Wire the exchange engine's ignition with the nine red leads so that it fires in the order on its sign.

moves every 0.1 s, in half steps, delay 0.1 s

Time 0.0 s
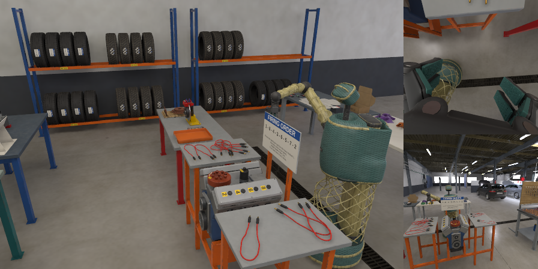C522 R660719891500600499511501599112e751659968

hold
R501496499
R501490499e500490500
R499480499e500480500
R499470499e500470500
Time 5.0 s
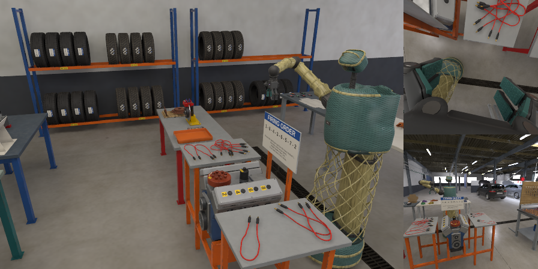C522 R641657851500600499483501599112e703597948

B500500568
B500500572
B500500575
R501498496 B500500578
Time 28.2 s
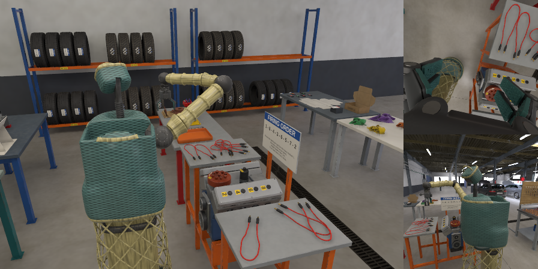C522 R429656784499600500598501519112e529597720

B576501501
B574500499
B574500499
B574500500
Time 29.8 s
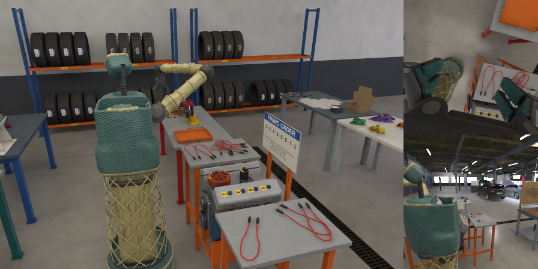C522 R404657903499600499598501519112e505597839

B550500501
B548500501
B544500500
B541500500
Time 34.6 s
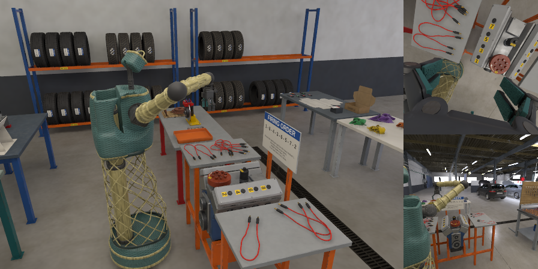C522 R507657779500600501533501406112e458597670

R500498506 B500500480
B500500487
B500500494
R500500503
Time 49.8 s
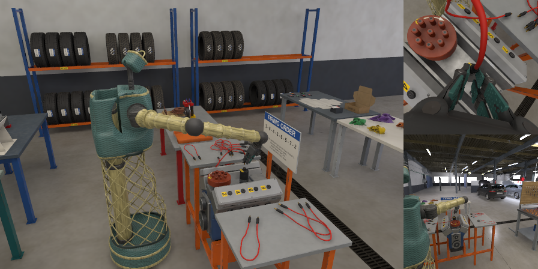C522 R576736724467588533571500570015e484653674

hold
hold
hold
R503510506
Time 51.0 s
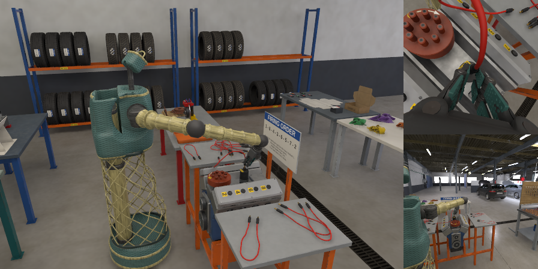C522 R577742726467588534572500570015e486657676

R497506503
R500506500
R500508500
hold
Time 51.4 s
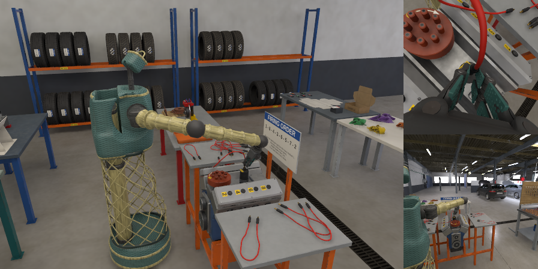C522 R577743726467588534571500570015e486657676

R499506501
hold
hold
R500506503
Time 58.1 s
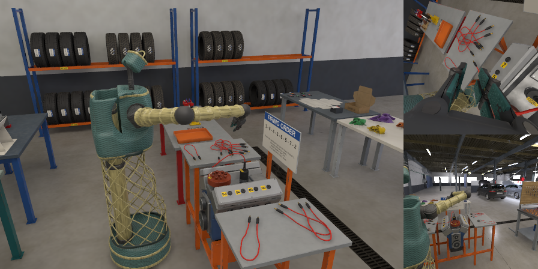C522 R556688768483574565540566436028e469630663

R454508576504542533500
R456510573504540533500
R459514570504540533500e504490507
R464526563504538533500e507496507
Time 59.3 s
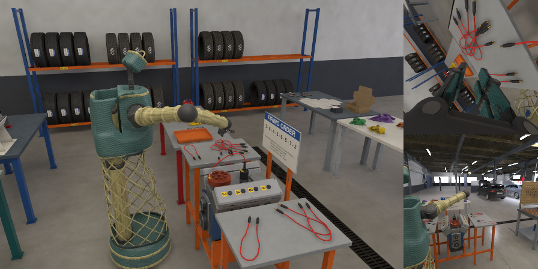C522 R536714803495558581430556455028e475630669

R484580529509534538500e524554510
R483580528511534540500e522560509
R481582527509532541500e520566506
R483580525509530538500
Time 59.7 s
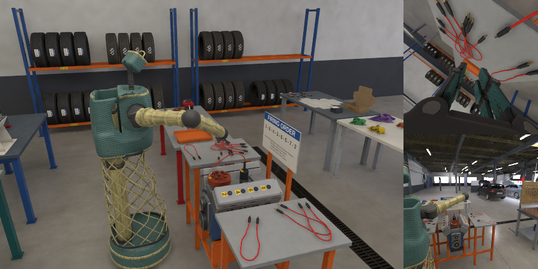C522 R533731809500552585408534479028e480641671

R484578524509528536500
R490572518508522528500
R493570513507516521500
R497558506504512513500
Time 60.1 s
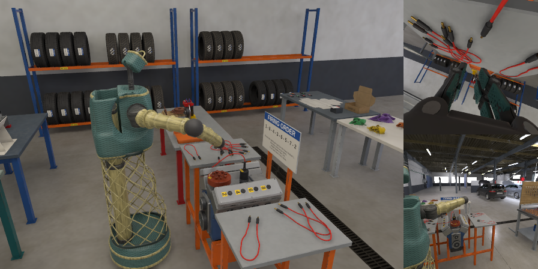C522 R529749814504547588400507501028e484659673

R497550503503508509500
R499532501501504504500
R499520501501502504500
R500508500
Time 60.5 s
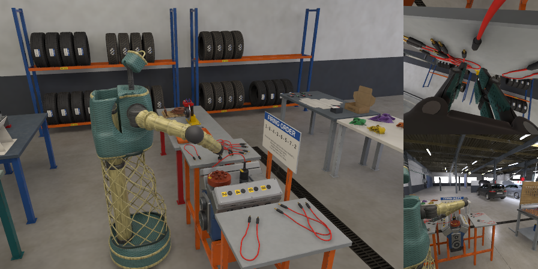C522 R529758814505546589400501506028e484666673

hold
hold
hold
R500508503496500499500
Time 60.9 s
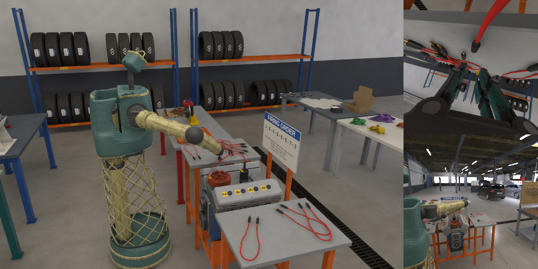C522 R529759814505545589400500506028e484667673

R503520503492498500500
R507532502487494501500
R510544502483494500500
R507544502486496500500
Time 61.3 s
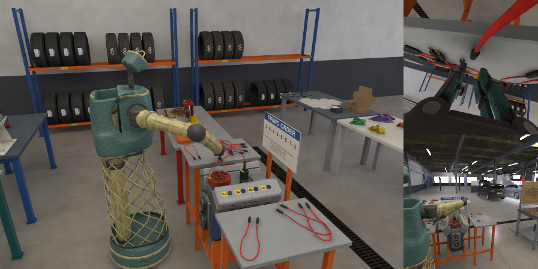C522 R530765814503551586400500503028e487664677

R501536501492496500500
R501522499494498500500
R500510500
R500504503
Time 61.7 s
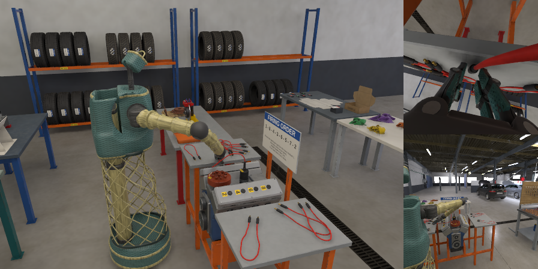C522 R531771814501556583400500501028e491663684

R499502501
hold
R500500500
hold
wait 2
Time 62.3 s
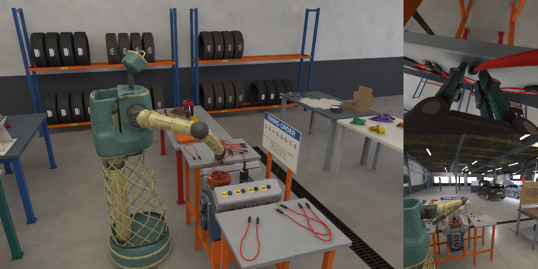C522 R531772814501557582400500501028e492663684

hold
hold
R500502500
hold
hold
R499500501500500500472
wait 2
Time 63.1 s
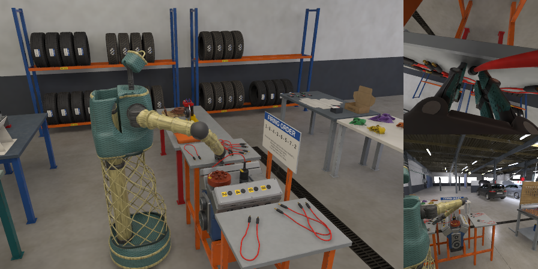C522 R531772814501557582400500501025e491663684

hold
hold
hold
R500490500
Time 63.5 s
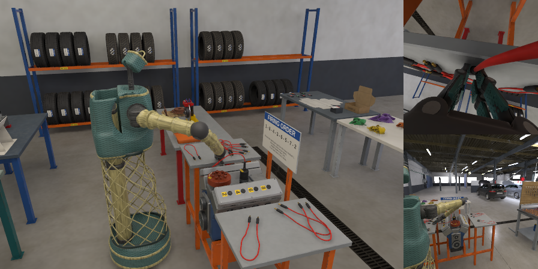C522 R531772814501557582400500501015e491663684

R499480499499500499500
R497464491493500498500
R497450483487500498500
R498442475482498495500e496394510
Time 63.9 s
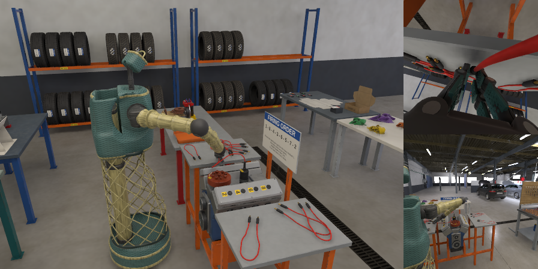C522 R531765812502560580400501502015e491653684

R496444467477496494500e493388515
R495446460476498495500e490380524
R495448455473498495500e487372535
R495452452470496495500
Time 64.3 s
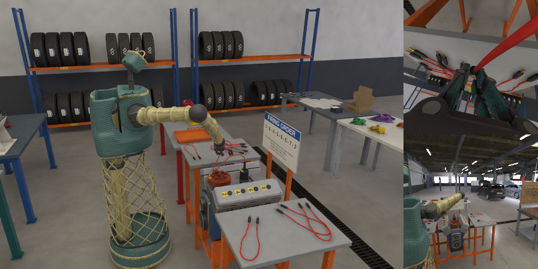C522 R530754804503572569400505500015e489629688

R495454449469496494500
R494454442466498494500
R491450428460498494500
R491448414456496492500e456348610
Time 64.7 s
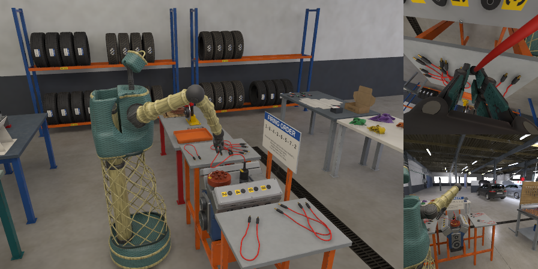C522 R529745793505584554400509497015e485607698

R490450401452494494500e449356625
R488454392448494495500e448370645
R489458385445494495500e448388659
R489460382445494495500e452410669
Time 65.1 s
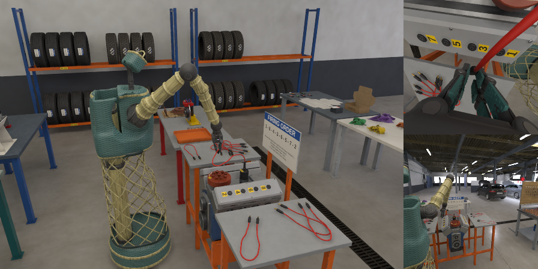C522 R526735771508597523401511489015e474578721

R488460381445494498500
R486460380445492498500
R489466385448492498500
R490476401452494499500
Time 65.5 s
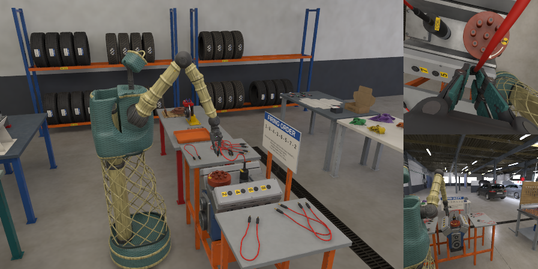C522 R523727746511599487402508480015e465563753

R494496416460496499500
R500516434469496500500
R502538451477498500500
R506552466484498501500
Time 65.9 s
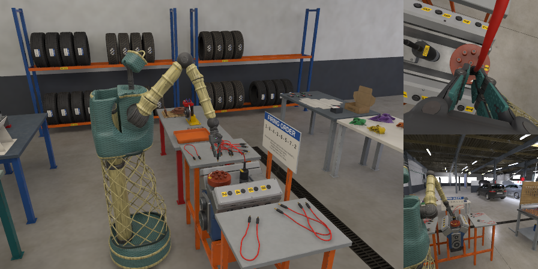C522 R522728729512592463403502476015e466568780

R505552476490498501500
R503544483493498498500
R502530490496500499500
R500518494497500500500
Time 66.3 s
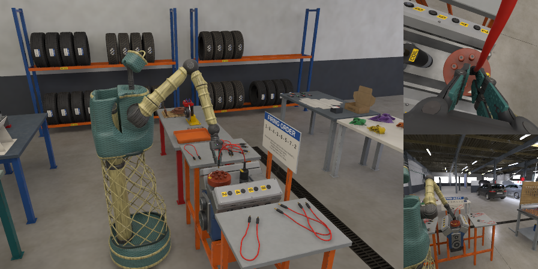C522 R523738724512589457403500475015e475580791

R500508497
R499504499
R500500500
hold
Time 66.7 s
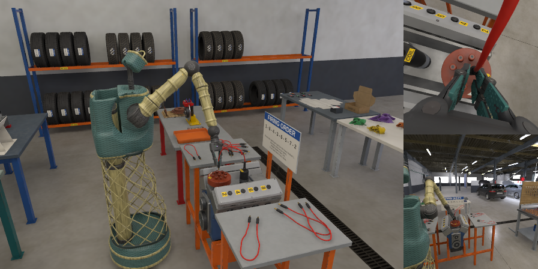C522 R523740723511589456403500475015e477584793

hold
hold
hold
hold
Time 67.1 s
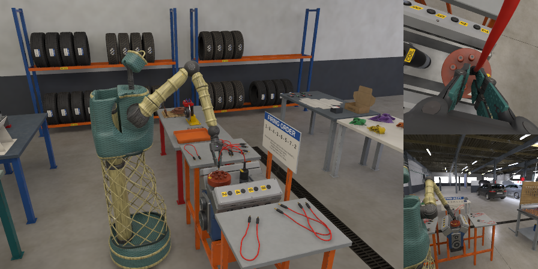C522 R523740723511589456403500475015e477584793

hold
R500508500
R501518499
R503526497497500500500
R504526499
R503524500
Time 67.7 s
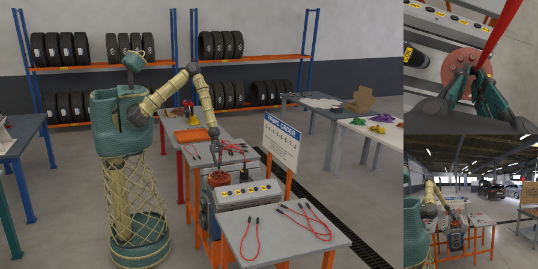C522 R524744723511589455403500475015e480589795

R501520499
R501514496
R501508496
R500504497
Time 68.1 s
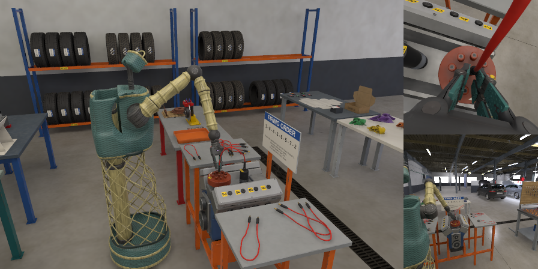C522 R525748722511588455403500475015e482592795

R501506496
R501508496
R501512496
R500516497
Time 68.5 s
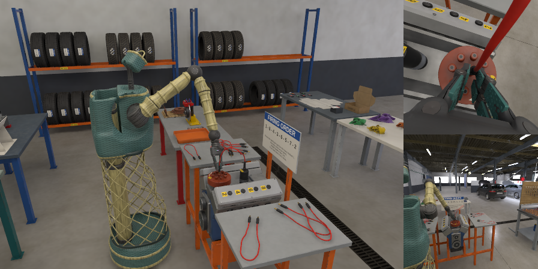C522 R525748722511588455403500475015e482592795

R501518499
R501518499
hold
R500508497
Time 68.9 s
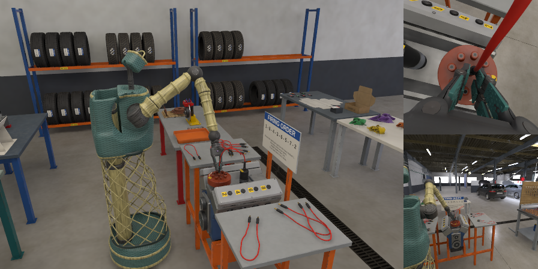C522 R525749722511588454403500475015e483594796

hold
hold
hold
hold
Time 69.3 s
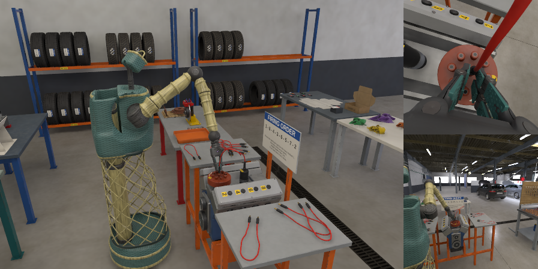C522 R525750722511588455403500475015e483594796

R500514500
R500522500
R500528500
R500534500
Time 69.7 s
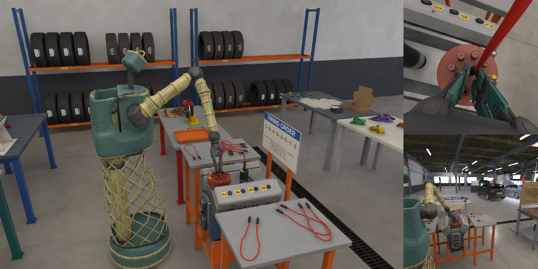C522 R524751722512588454403500475015e484595798

R501538499503500506500
R504540499504500510500e525512457
R504504499501500499500e500500500
R503504497
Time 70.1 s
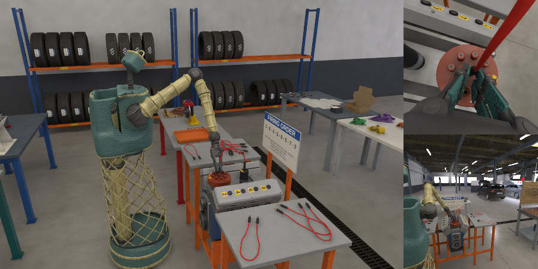C522 R525751723510587451403498476015e484598800

hold
hold
hold
hold
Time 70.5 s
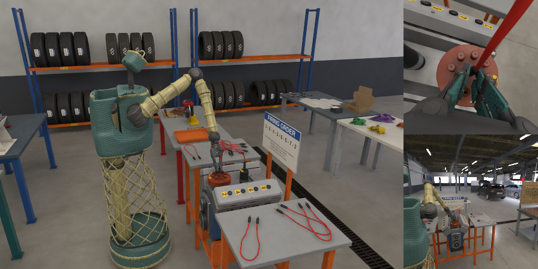C522 R525751722512587452403500476015e484598801

hold
R503502497504498499500
R503502497507498499500
R503502497506498500500
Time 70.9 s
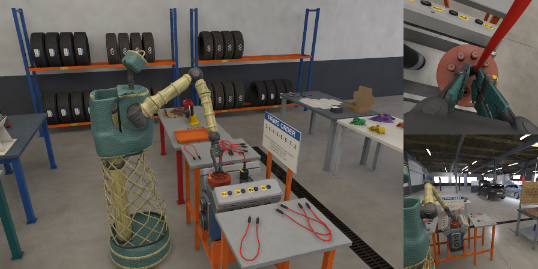C522 R525751722512587453403500476015e484597800

hold
hold
hold
hold
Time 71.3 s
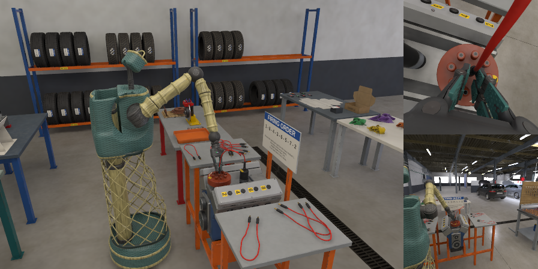C522 R525751722511588455403500475015e484595796

hold
R506510500500510497500
R507518499500518497500
R508526500501522499500
